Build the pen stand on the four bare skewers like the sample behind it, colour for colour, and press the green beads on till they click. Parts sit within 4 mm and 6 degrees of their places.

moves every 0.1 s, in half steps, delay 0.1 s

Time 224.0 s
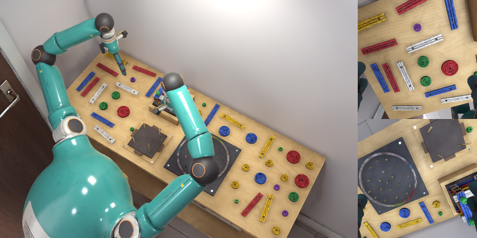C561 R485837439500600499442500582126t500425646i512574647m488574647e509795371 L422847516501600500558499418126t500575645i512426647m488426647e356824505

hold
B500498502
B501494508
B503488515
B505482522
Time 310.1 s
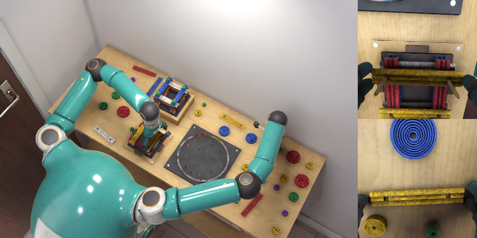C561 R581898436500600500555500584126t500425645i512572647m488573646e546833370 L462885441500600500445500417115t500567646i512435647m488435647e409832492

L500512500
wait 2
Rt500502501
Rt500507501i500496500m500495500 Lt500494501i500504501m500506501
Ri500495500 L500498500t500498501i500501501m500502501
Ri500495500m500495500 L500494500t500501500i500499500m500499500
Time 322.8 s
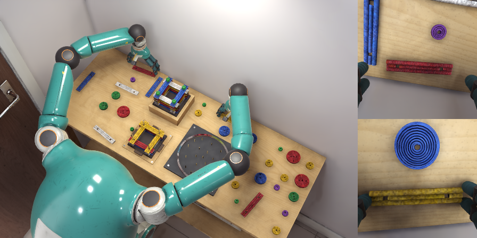C561 R547898468500600500419500559115t500432646i512564646m488564647e539836393 L448883536502600503409500542125t500572646i512429647m488429646e382819499

R489450492500498500500
R474434482
R453432471
R435440460
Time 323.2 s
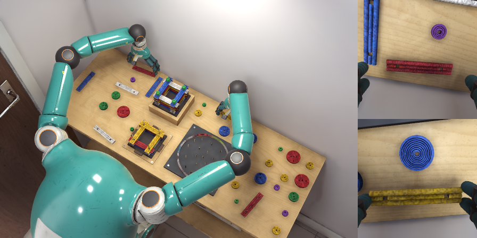C561 R543886465500600500419500558114t500432646i512564647m488563646e540830389 L449883536502600503409500542125t500572646i512429647m488429646e382819499

R423450455500498500500e507468462
R416460454e504470466
R413468456e502476474
R409472463499498503500
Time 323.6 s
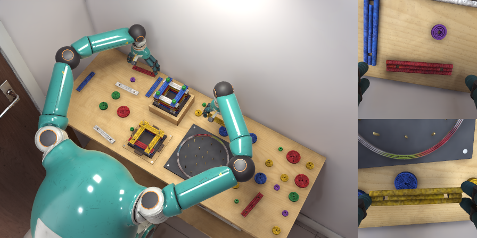C561 R526876455501600501418500557114t500432646i512564647m488563646e542824381 L448883536502600503409500542125t500572646i512429647m488429646e382819499

R406480465
R405482467498498501500
R404484470
R402486474e488480520
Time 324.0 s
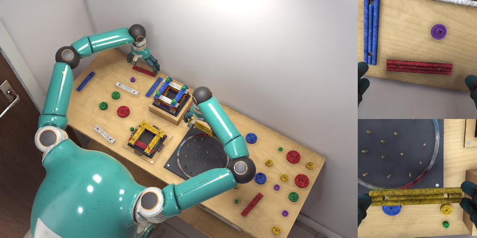C561 R506871447501600500417501556114t500432646i512564647m488563646e541821382 L449883536502600503409500542125t500572646i512429647m488429646e382819499

R401488476499498503500e482478530
R400490479e478480539
R398492485500498500500e472478549
R398494487500498500500
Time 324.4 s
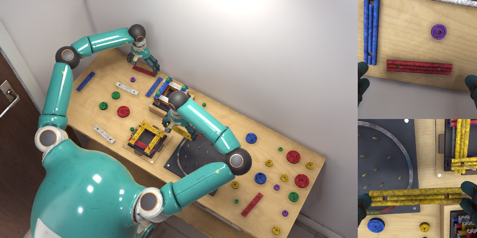C561 R484869441500600500417500555114t500432646i512564647m488563646e535815390 L449883536502600503409500542125t500572646i512429647m488429646e382819499

R397496490
R399498494499498503500
R406504499
R417508502e448484555
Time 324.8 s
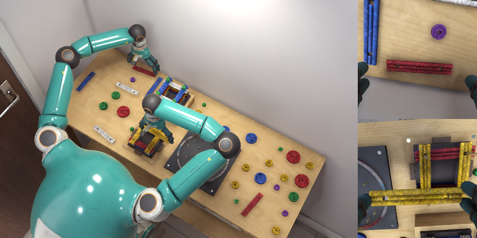C561 R459868439500600500416500554114t500432646i512564647m488563646e525812405 L449883536502600503409500542125t500572646i512429647m488429646e382819499

R443512504
R468514504
R488510502
hold
